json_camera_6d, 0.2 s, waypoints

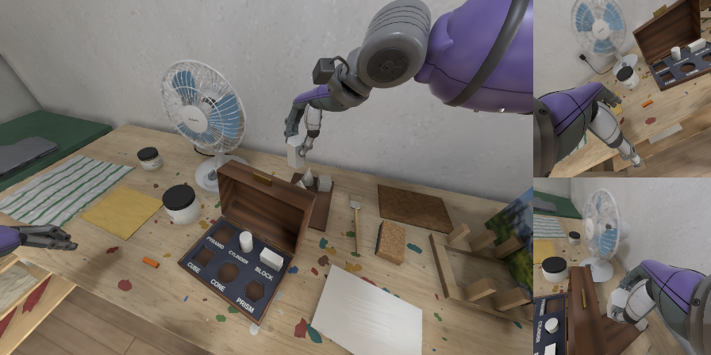R 65 -71 422, -18 76 62, -32 -64 70, 33, tips 15 23 124, 24 71 125, 6 71 125, -10 42 57. L -389 164 333, 0 73 68, -29 65 -70, 96, tips 15 12 123, 21 -106 124, 4 -106 125, -13 -107 122. Base. Head 0 43. Camera 672, 0 -73 -68
{"right": {"position": [0.065, -0.071, 0.422], "rotation": [-0.932, 0.073, -0.355, -0.316, -0.643, 0.697], "gripper": 0.033, "thumb": [0.015, 0.023, 0.124], "index": [0.024, 0.071, 0.125], "middle": [0.006, 0.071, 0.125], "ring": [-0.010, 0.042, 0.057]}, "left": {"position": [-0.389, 0.164, 0.333], "rotation": [0.956, 0.202, -0.215, -0.295, 0.654, -0.697], "gripper": 0.096, "thumb": [0.015, 0.012, 0.123], "index": [0.021, -0.106, 0.124], "middle": [0.004, -0.106, 0.125], "ring": [-0.013, -0.107, 0.122]}, "base": [0.000, 0.000, 0.000], "head": [0.001, 0.752]}

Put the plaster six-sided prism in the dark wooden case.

{"right": {"position": [0.041, -0.050, 0.397], "rotation": [-0.949, 0.065, -0.308, -0.274, -0.653, 0.706], "gripper": 0.018, "thumb": [0.016, 0.041, 0.120], "index": [0.023, 0.061, 0.124], "middle": [0.006, 0.061, 0.122], "ring": [-0.010, 0.042, 0.057]}, "left": {"position": [-0.389, 0.164, 0.333], "rotation": [0.956, 0.201, -0.215, -0.295, 0.654, -0.697], "gripper": 0.096, "thumb": [0.015, 0.012, 0.123], "index": [0.021, -0.106, 0.124], "middle": [0.004, -0.106, 0.125], "ring": [-0.013, -0.107, 0.122]}, "base": [0.000, 0.000, 0.001], "head": [0.002, 0.753]}
